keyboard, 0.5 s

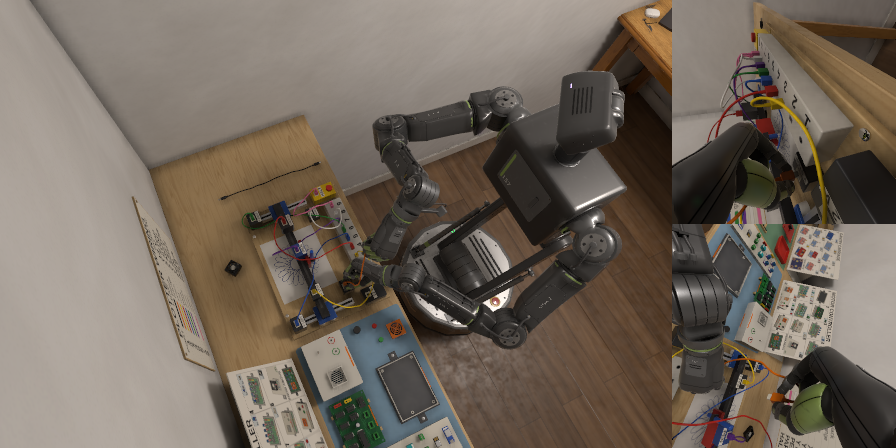R 115 1121 399, -58 80 15, -7 14 -99, 0, tips 14 37 124, 16 60 125, 7 45 63, -10 43 56, -22 42 51. L 76 1369 373, -66 65 -38, 49 -1 -87, 0, tips 10 -36 125, 16 -57 126, 6 -45 63, -10 -43 56, -22 -42 51. Base. Camera 1424, 3 92 38, 100 -3 0

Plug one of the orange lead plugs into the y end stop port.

R> x1 L> f4 s2 x1 thumb 0 -2 -1 index 1 2 0
